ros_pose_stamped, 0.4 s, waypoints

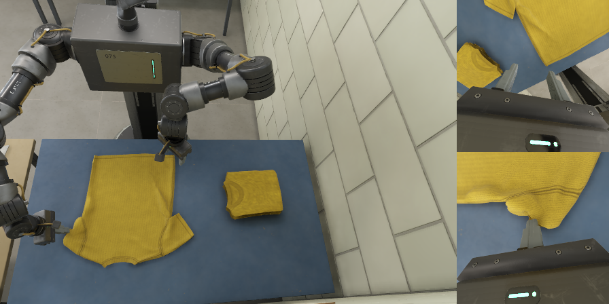R 634 -252 827, -7 42 -91, 99 17 0, 0. L 443 154 1081, 0 0 -100, -71 -70 0, 60. Base. Camera 926 159 2075, -44 17 -88, 7 99 15
right_pose: {position: {x: 0.6335, y: -0.2523, z: 0.8266}, orientation: {x: -0.629, y: -0.747, z: -0.139, w: 0.165}}
right_gripper: {position: 0.0000}
left_pose: {position: {x: 0.4426, y: 0.1543, z: 1.0813}, orientation: {x: -0.923, y: 0.385, z: 0.001, w: 0.000}}
left_gripper: {position: 0.0597}
base: {forward: 0.0000, left: 0.0000, turn_left: 0.000}

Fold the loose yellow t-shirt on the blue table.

right_pose: {position: {x: 0.6363, y: -0.2619, z: 0.8601}, orientation: {x: -0.605, y: -0.777, z: -0.110, w: 0.136}}
right_gripper: {position: 0.0230}
left_pose: {position: {x: 0.4421, y: 0.1545, z: 1.0816}, orientation: {x: -0.923, y: 0.385, z: 0.001, w: 0.000}}
